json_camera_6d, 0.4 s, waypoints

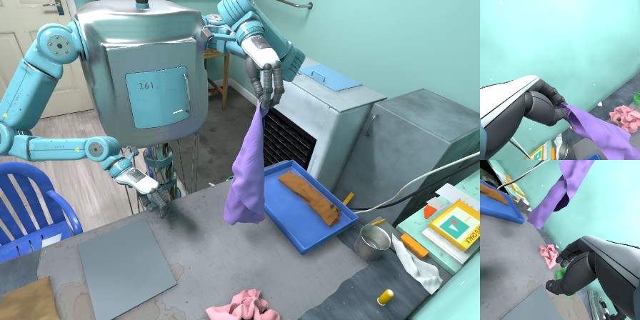R -238 142 781, 19 87 45, 84 9 -54, 42, tips 15 19 125, 21 76 126, 4 76 126. L 54 -126 600, 8 91 41, -54 -31 78, 0, tips 15 -45 122, 23 -55 125, 4 -55 125. Base. Camera 814, 9 -77 -64
{"right": {"position": [-0.238, 0.142, 0.781], "rotation": [0.515, -0.478, 0.712, 0.836, 0.094, -0.541], "gripper": 0.042, "thumb": [0.015, 0.019, 0.125], "index": [0.021, 0.076, 0.126], "middle": [0.004, 0.076, 0.126]}, "left": {"position": [0.054, -0.126, 0.600], "rotation": [-0.837, 0.287, -0.467, -0.542, -0.307, 0.782], "gripper": 0.000, "thumb": [0.015, -0.045, 0.122], "index": [0.023, -0.055, 0.125], "middle": [0.004, -0.055, 0.125]}, "base": [0.000, 0.000, 0.000]}

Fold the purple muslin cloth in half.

{"right": {"position": [-0.226, 0.125, 0.777], "rotation": [0.359, -0.356, 0.863, 0.913, -0.056, -0.403], "gripper": 0.026, "thumb": [0.015, 0.031, 0.122], "index": [0.021, 0.066, 0.124], "middle": [0.004, 0.071, 0.124]}, "left": {"position": [0.061, -0.127, 0.599], "rotation": [-0.782, 0.340, -0.522, -0.615, -0.288, 0.734], "gripper": 0.000, "thumb": [0.018, -0.060, 0.115], "index": [0.020, -0.043, 0.119], "middle": [0.004, -0.049, 0.122]}, "base": [0.000, 0.000, 0.000]}
